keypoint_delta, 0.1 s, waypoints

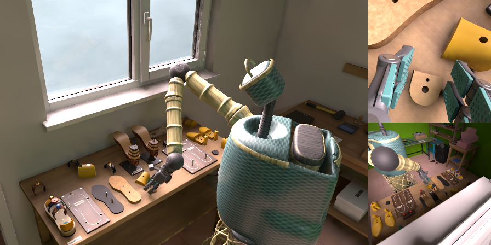R -94 1121 1226, -51 85 14, 27 0 96, 50. Base. Camera 1151, 4 51 86, 100 -7 0

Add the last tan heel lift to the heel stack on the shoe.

R500500500511499539489499462 B500500501
